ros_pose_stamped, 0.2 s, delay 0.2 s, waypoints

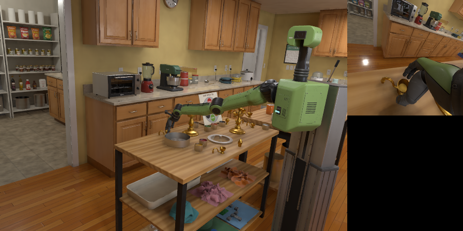R 489 -727 38, 22 -4 -97, -19 -98 0, 58, tips 15 10 125, 24 83 125, 7 83 125, -10 40 66. Base. Camera 992 991 640, -29 -92 -26, -96 29 5
pose: {position: {x: 0.4891, y: -0.7271, z: 0.0384}, orientation: {x: 0.989, y: -0.093, z: 0.113, w: 0.009}}
gripper: {position: 0.0577}
thumb: {thumb_x: 0.0151, thumb_y: 0.0105, thumb_z: 0.1246}
index: {index_x: 0.0235, index_y: 0.0832, index_z: 0.1255}
middle: {middle_x: 0.0066, middle_y: 0.0832, middle_z: 0.1250}
ring: {ring_x: -0.0101, ring_y: 0.0401, ring_z: 0.0663}
base: {forward: 0.0000, left: 0.0000, turn_left: 0.000}

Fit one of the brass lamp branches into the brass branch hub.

pose: {position: {x: 0.4890, y: -0.7270, z: 0.0369}, orientation: {x: 0.989, y: -0.090, z: 0.113, w: 0.010}}
gripper: {position: 0.0502}
thumb: {thumb_x: 0.0151, thumb_y: 0.0145, thumb_z: 0.1247}
index: {index_x: 0.0235, index_y: 0.0787, index_z: 0.1255}
middle: {middle_x: 0.0066, middle_y: 0.0787, middle_z: 0.1250}
ring: {ring_x: -0.0101, ring_y: 0.0399, ring_z: 0.0656}
